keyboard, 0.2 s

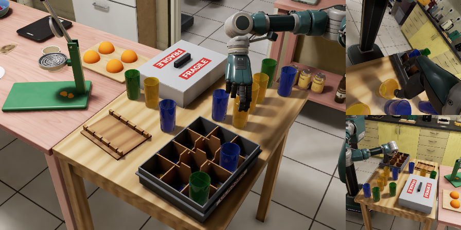R 207 702 933, 0 100 -1, 0 -1 -100, 65, tips 15 7 124, 23 87 125, 6 87 125, -10 40 66, -21 39 59. Camera 832, 0 63 77, 100 0 0

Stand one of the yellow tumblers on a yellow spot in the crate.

> d8 f3 w23
